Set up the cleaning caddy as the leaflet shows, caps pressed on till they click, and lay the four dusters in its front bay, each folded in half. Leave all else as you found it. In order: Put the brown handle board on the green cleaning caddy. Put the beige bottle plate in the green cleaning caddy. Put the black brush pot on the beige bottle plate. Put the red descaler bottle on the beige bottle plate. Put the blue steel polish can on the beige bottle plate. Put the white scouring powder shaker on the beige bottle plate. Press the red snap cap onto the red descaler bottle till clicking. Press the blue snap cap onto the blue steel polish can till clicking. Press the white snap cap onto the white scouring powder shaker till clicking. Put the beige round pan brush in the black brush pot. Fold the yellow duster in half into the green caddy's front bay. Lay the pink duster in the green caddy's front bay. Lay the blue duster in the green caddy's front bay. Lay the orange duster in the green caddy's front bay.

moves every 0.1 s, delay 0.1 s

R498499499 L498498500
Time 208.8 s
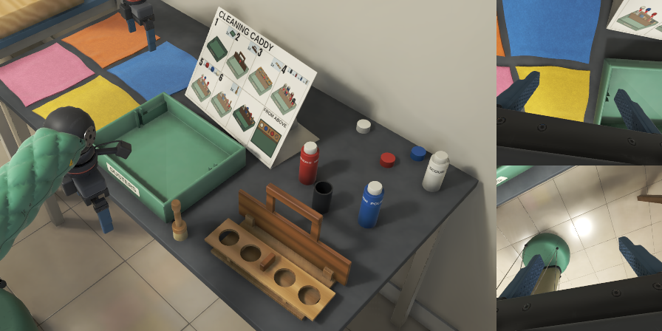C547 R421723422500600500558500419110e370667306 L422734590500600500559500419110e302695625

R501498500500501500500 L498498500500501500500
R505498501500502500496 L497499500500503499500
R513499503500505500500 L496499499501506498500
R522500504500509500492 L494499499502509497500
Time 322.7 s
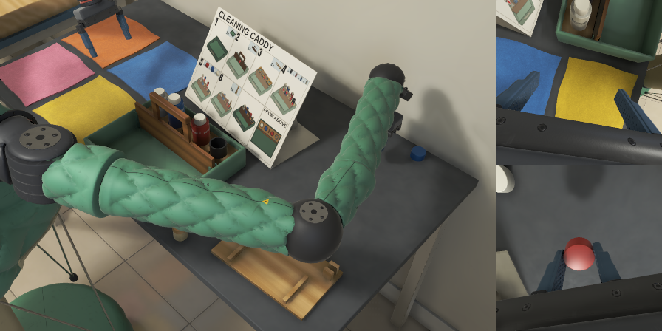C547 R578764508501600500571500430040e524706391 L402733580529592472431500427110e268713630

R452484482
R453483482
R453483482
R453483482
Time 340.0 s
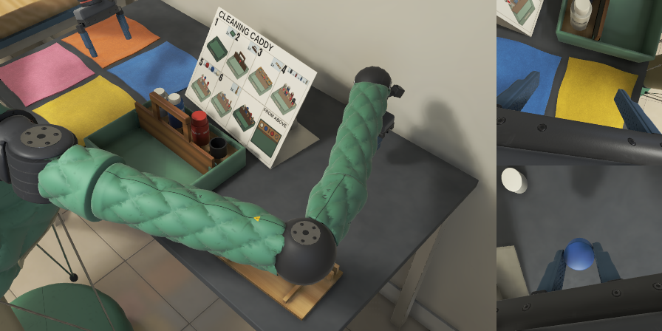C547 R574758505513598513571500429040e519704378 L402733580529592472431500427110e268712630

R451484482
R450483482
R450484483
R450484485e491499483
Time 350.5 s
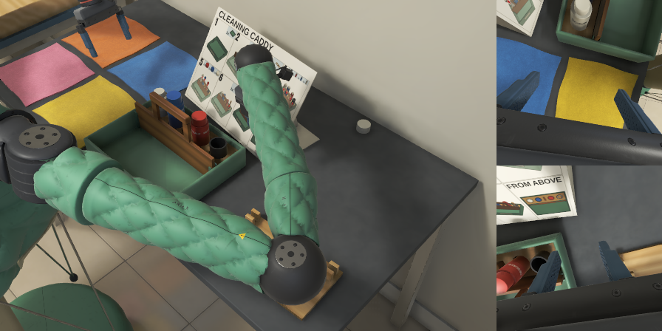C547 R512741498508599509571500430057e513700367 L402733580529592472431500427110e269713630

R548502484e495502492
R550504493499500500500e502502503
R548507502
R546508513499500500500
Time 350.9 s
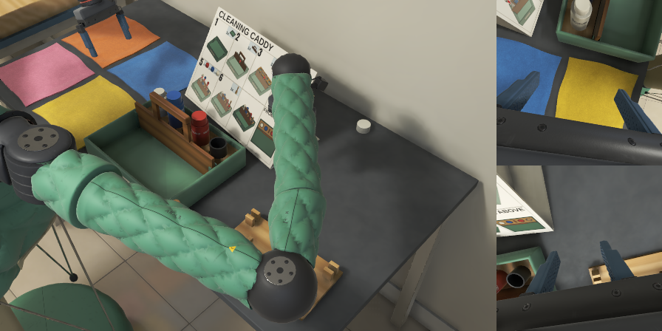C547 R532743493507599508571500430060e512701365 L402733580529592472431500427110e269713630

R544509520
R542510526499500500500
R542509527
R541510527
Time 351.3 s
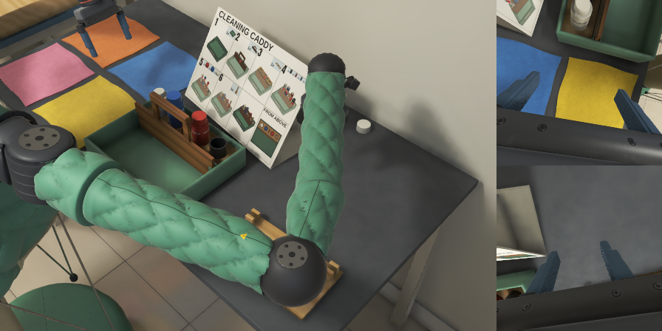C547 R551748501506600506571500430060e518703377 L402733580529592472431500427110e269713630

R540510527
R540510529499500500500
R540510531e517507547
R536511535e516507551
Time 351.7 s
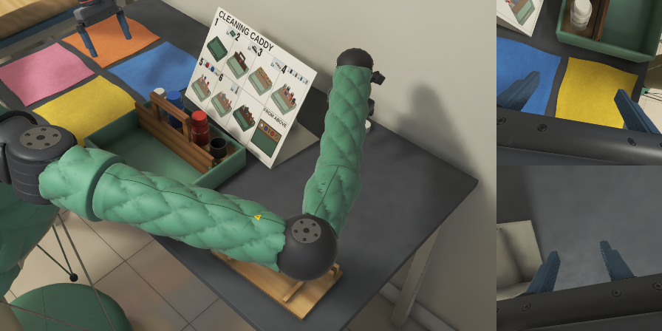C547 R566752510505600506571500430060e523705387 L402733580529592472431500427110e269713630

R532510538e514507551
R525511543e513508555
R519510545
R512510548
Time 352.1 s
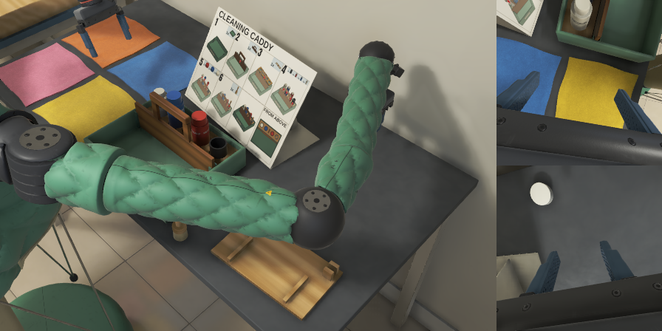C547 R581758528505600505571500430060e529708410 L402733580529592472431500427110e268712630

R507512550
R504517548
R502523541
R500528526e501511536
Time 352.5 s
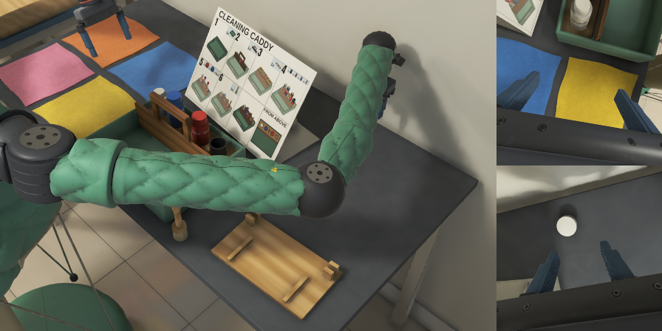C547 R585765547505600505571500430060e531712429 L402733580529592472431500427110e269712630

R499527510
R499520501
R498512500
R498505501500500500500
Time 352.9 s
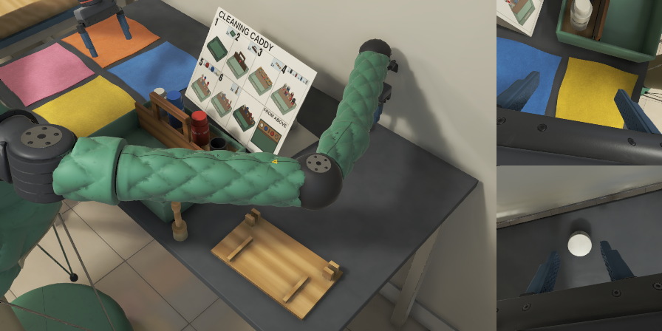C547 R586775551505600505571500430060e531714432 L402733580529592472431500427110e269712630

hold
hold
hold
hold
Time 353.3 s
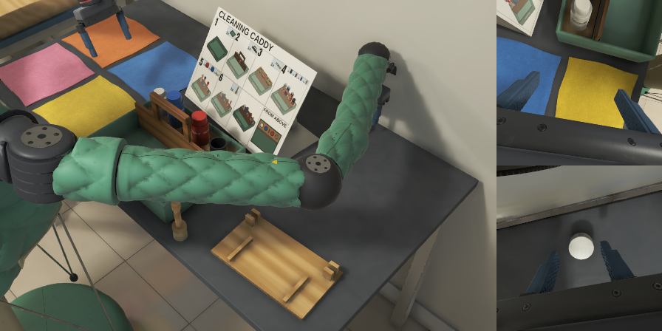C547 R586777552505600505571500430060e531715433 L402733580529592472431500427110e268712630

hold
R498497499
R498496499
hold
hold
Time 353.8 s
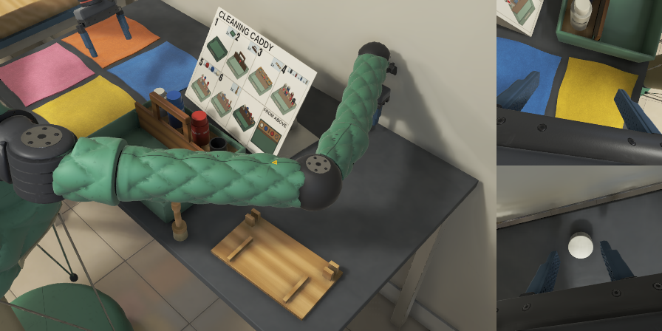C547 R586776551505600505571500430060e531715432 L402733580529592472431500427110e269712630

hold
R499500500
R499502500500500500497
R499505499
R499507498
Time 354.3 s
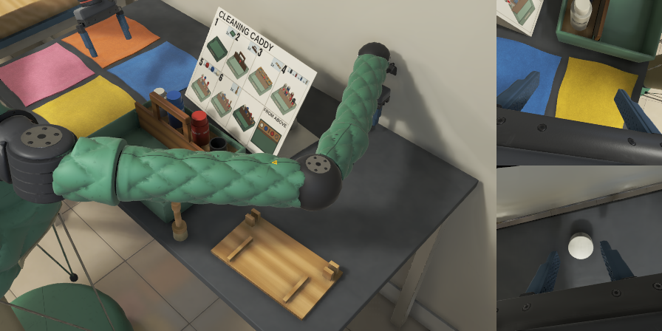C547 R586777551505600505571500430060e531715432 L402733580529592472431500427110e269712630

R498510498500501500500
R498512499500501500496
R499512499
R499510499
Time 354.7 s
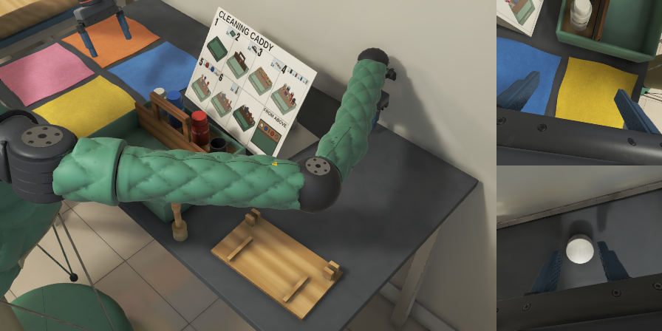C547 R585782551505600505571500429053e530717432 L402733580529592472431500427110e269712630

R499506499
R498502499
hold
hold
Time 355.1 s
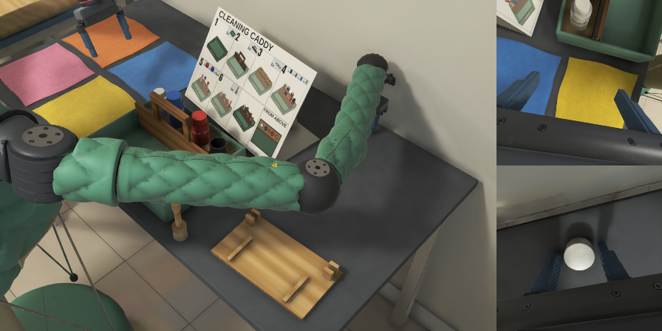C547 R586785551505600505571500429053e530718432 L402733580529592472431500427110e269712630

R499498500500500500460
R499498500500500500460
R499498500500500500460
R499498499500500500461
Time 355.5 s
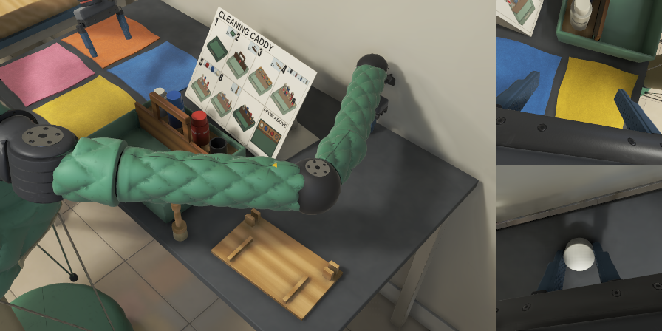C547 R586785551505600505571500429040e530718432 L402733580529592472431500427110e269712630

hold
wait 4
R499494500
R498488500
R498479499
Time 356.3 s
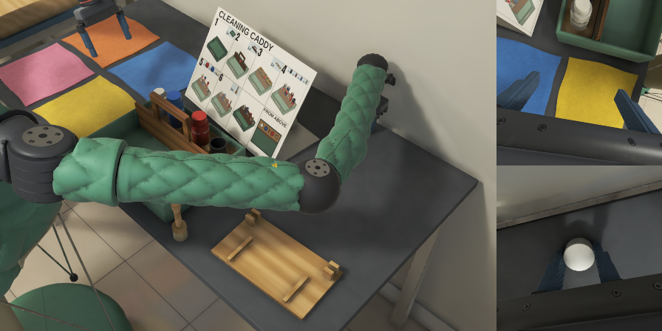C547 R586784551505600505571500429040e530718432 L402733580529592472431500427110e269712630

R498471495e501490503
R497466485
R495465472
R493469461
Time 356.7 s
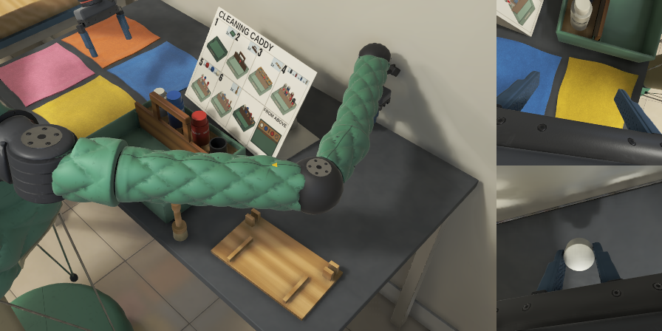C547 R585773547505600505571500429040e531714429 L402733580529592472431500427110e269713630

R492472457
R489473455
R485476457
R479477459
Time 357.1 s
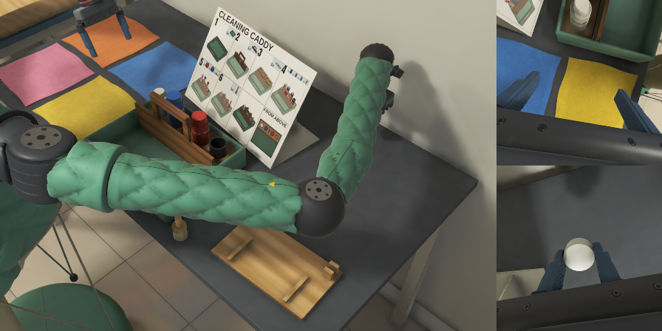C547 R581762527505600505571500429040e528709407 L402733580529592472431500427110e268713630

R473479461
R466481465
R461483468
R458485470
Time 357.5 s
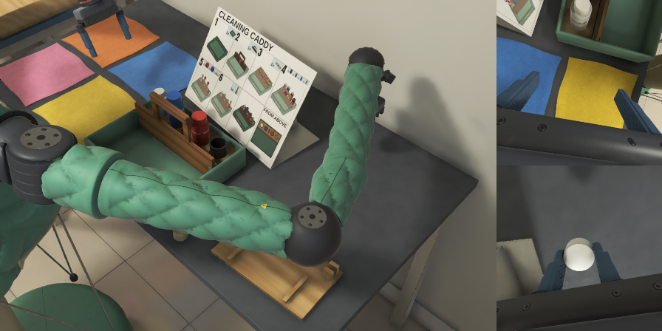C547 R568754512506600505571500429040e523706390 L402733580529592472431500427110e268713630

R456487472
R456488474
R456487474
R455487473
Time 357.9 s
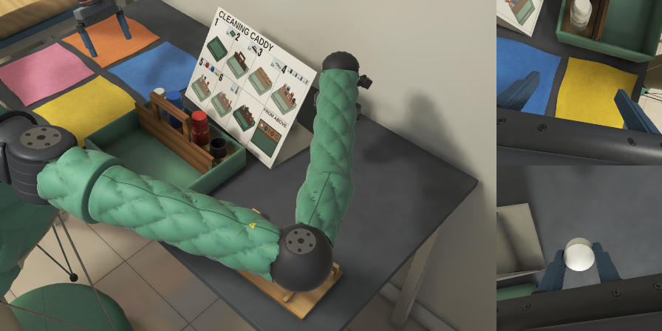C547 R551749501506600505571499429040e518703376 L402733580529592472431500427110e269713630

R454487474
R453487479
R451487485
R449489495
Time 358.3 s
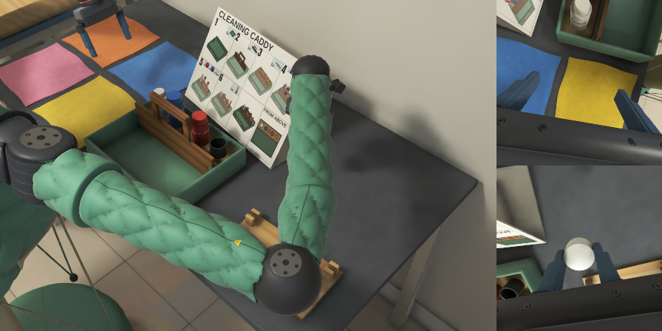C547 R534745493505600505571500429039e513701367 L402733580529592472431500427110e269713630

R449490504
R451492514
R452493521
R453494527
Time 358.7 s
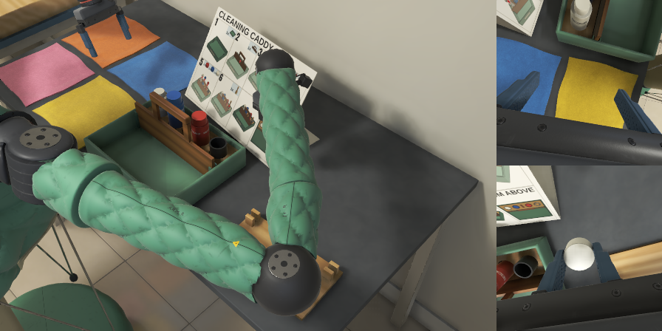C547 R514742496505600505571500429039e512700366 L402733580529592472431500427110e269713630

R456494529
R457495530e520504545 Le503502501
R456495530
R455494531
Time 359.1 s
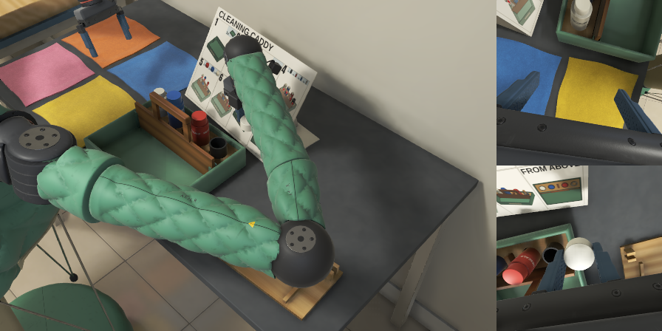C547 R498741507505600504571500429039e520703381 L402733580529592472431500427110e269713630

R453495531
R457495530
R457495530e515502557
R457496530
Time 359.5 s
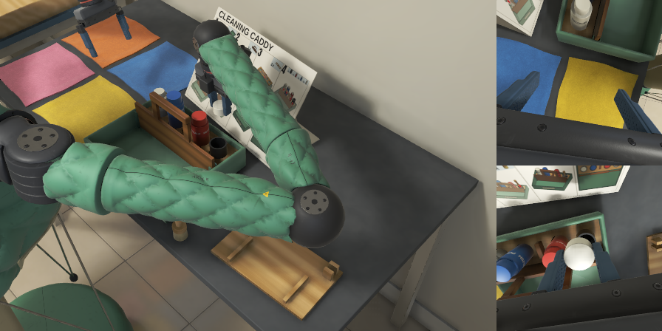C547 R479739520505600505571500429039e527704402 L402733580529592472431500427110e269713630

R457496530
R457497531
R458497532
R459498532e500500565
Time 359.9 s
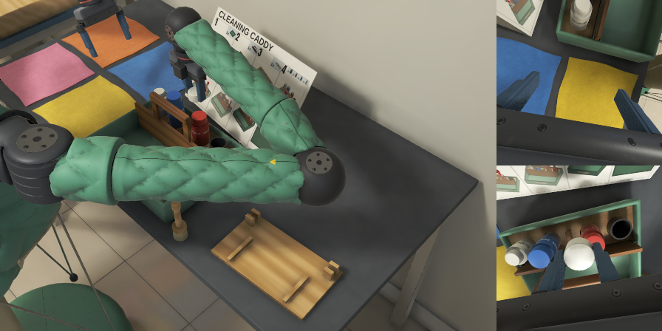C547 R463738533505600504571500429039e531704426 L402733580529592472431500427110e269713630

R458498533
R459498532
R459500532
R462505530
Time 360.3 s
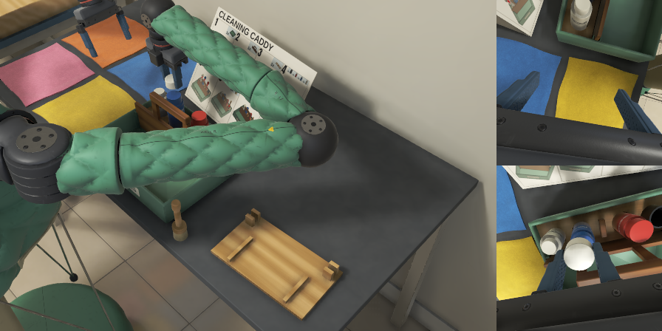C547 R444738548505600504571500429039e529704459 L402733580529592472431500427110e269713630

R467511526
R479520515
R491525506e497514510
R499521499
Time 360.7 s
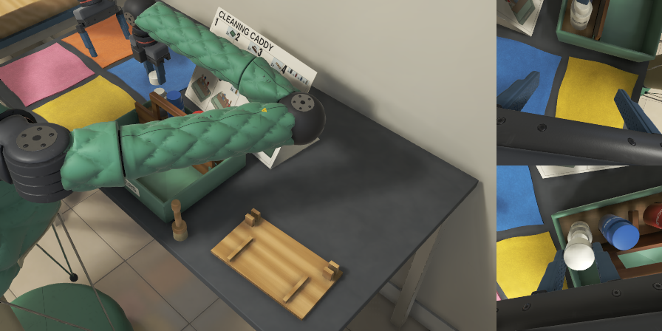C547 R435746556505600504571499429039e526708472 L402733581529591472431500427110e269713630

R501513498
hold
R499501499
hold
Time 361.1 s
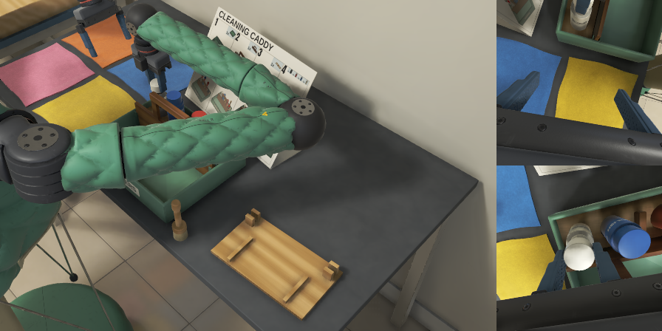C547 R435750556505600505571500429039e526710471 L402733580529592472431500427110e269713630

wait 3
R500499499
hold
R500500499
hold
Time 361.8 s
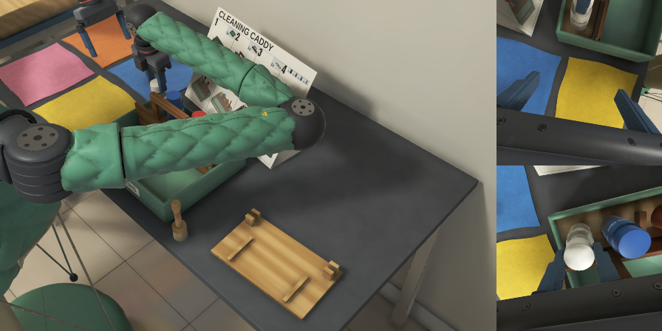C547 R435750556505600505571500429039e526710471 L402733580529592472431500427110e269713630

hold
hold
R500499500
R500501500
R500502499
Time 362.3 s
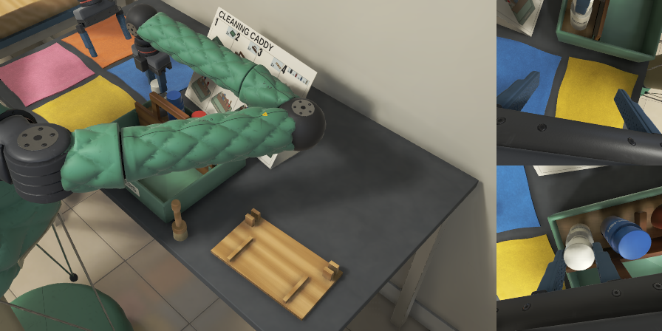C547 R436750556505600505571500429039e526710471 L402733580529592472431500427110e269713630

R499503499
R499503499
R499504500
R499505500
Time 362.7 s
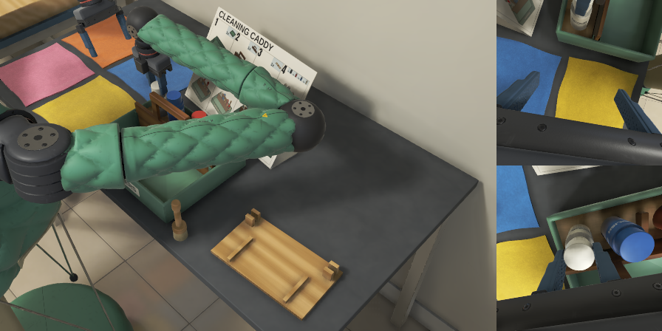C547 R436752556505600505571500429039e526711470 L402733580529592472431500427110e269713630

R499506499
R499505499
R499504499
R499504499
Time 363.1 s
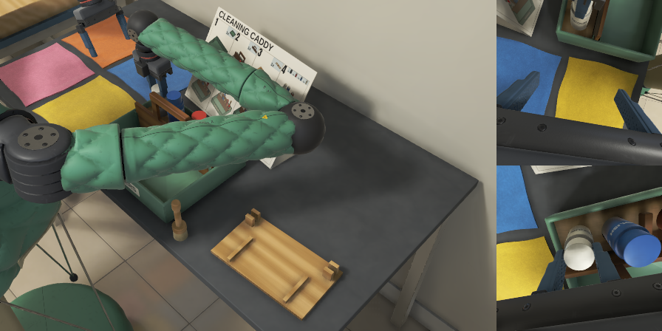C547 R436755556505600505571500429039e526713470 L402733580529592472431500427110e269713630

R500504499
R500504499
R499506500
R499507500
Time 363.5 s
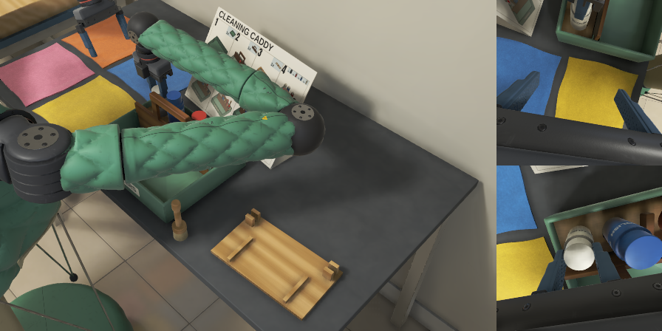C547 R436756556505600505571500429039e526713470 L402733580529592472431500427110e269713630

R499508500
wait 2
R499505499
R499502499
R499499499
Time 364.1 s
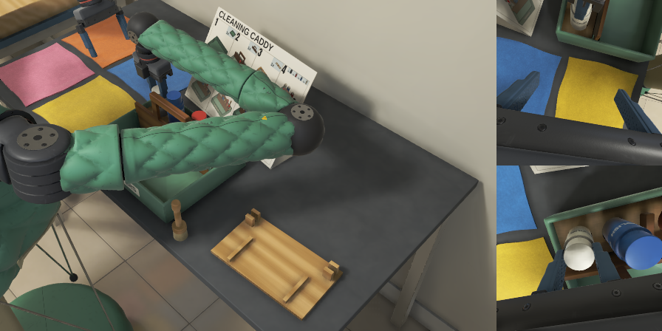C547 R436756556505600505571500429039e526713470 L402733580529592472431500427110e269713630

R499497499
R499494499
R499492499
hold
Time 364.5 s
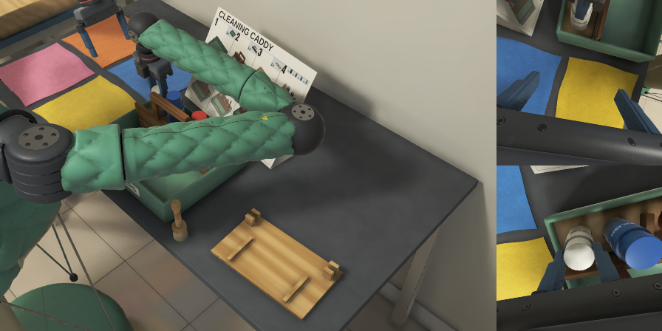C547 R436755556505600505571500429039e526713470 L402733581529592472431500427110e269713630

hold
hold
R499500499
R499501499
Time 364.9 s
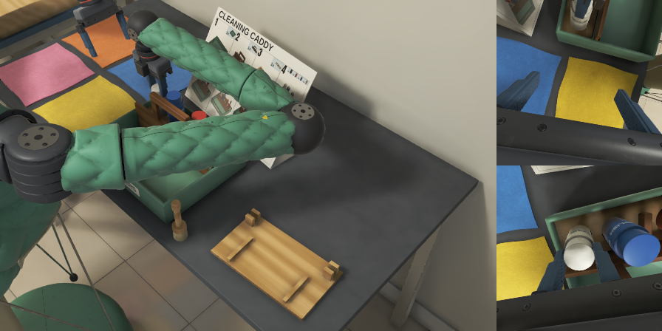C547 R436754556505600505571500429039e526713470 L402733580529592472431500427110e269713630

R499502499
R500502500501500500510
R500501500501500500509
R499500499500500500500
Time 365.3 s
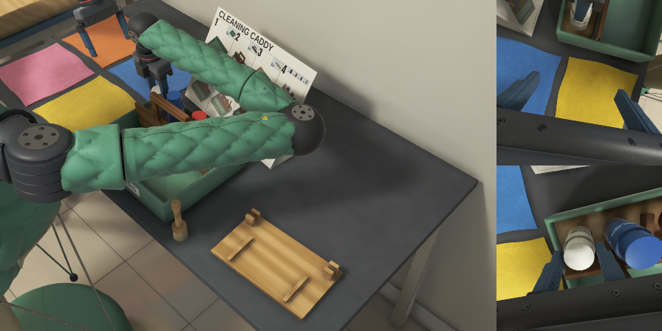C547 R436756556505600505571500429049e526713470 L402733580529592472431500427110e269713630

hold
R499498499
R500492499
R500485499e499492503
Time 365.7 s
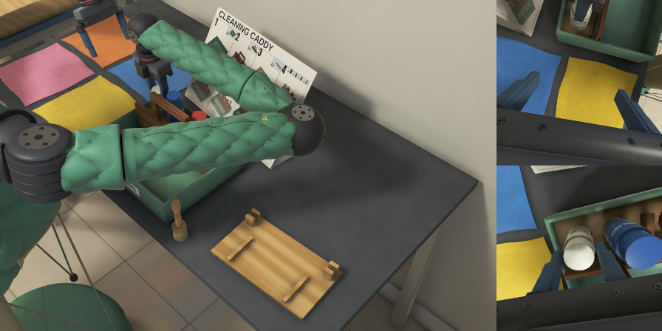C547 R436755556505600505571500429048e526713470 L402733580529592472431500427110e269713630

R499477499
R498471499
R499468500
R499468500
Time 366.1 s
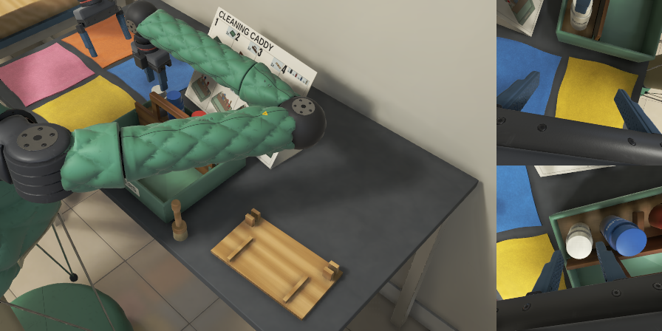C547 R436746556505600505571500429048e526709471 L402733580529592472431500427110e269713630

R499474499
R499480499
R500489499
hold
